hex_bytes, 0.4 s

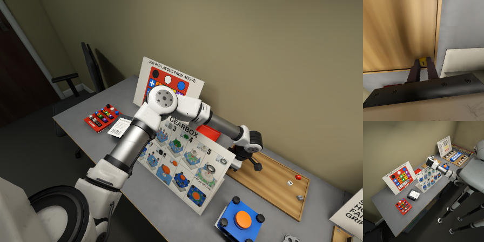R 230 705 364, -17 98 9, -47 -1 -88, 17. Base. Camera 727, 2 74 67, 100 -2 0

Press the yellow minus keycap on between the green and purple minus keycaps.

6337434C8800800800EA2800800800
